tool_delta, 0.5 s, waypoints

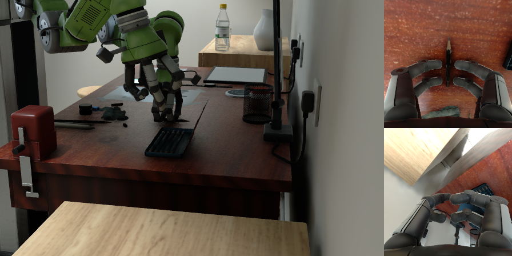R -57 233 914, 30 95 -5, -60 24 76, 0, tips 0 0 147, 18 11 108, -18 12 108, -18 -12 108. L -61 378 1303, 0 100 0, -21 0 -98, 21, tips 18 18 131, 18 -18 131, -18 -18 131, -18 18 131. Camera 376, 0 29 96, 100 -1 0

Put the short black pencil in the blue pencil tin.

R500500500i500500500m500500500r500500500 L500500501500500500485t500492500i500508500m500508500r500492500
